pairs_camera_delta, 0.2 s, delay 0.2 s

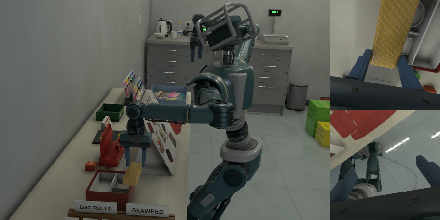R 173 -287 2159, -4 95 31, 41 -26 87, 110. L -110 198 1457, -3 95 31, -99 -6 10, 49. Base. Camera 774, 4 -95 -31

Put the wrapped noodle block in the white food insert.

R: position x=+0 y=+0 z=+0 | L: position x=-83 y=-6 z=+13 rotation rx=-0.3 ry=-1.2 rz=-0.2 grip=-6 | base forward=+0 left=+0 turn_left=+0.0
